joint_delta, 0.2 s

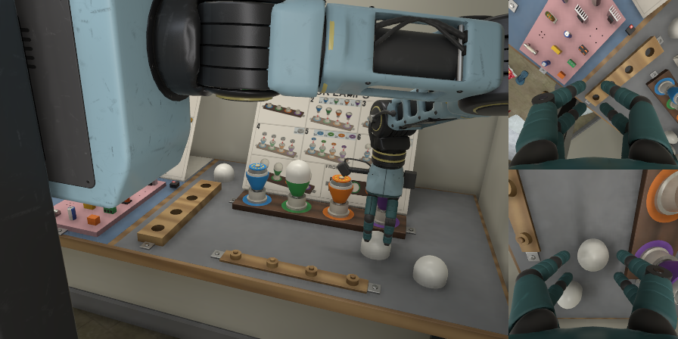R joints 84 74 -110 101 -97 66 -152, 428 -384 59, 0 0 -100, 100 1 0, 63, tips 18 -39 130, 19 40 131, -19 40 131, -19 -40 131. L joints 89 50 -89 121 -91 90 26, 398 147 203, 1 0 -100, 70 -71 0, 19, tips 19 18 131, 19 -18 131, -19 -18 131, -19 18 131. Torso joints 739. Base. Camera -332 -390 469, 87 31 -38, 34 -94 1

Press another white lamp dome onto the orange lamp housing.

R464479490471490451500501t500500500i500500500m500500500r500500500 L500500500500500500500499i500500500m500500499r500500500 B500500500
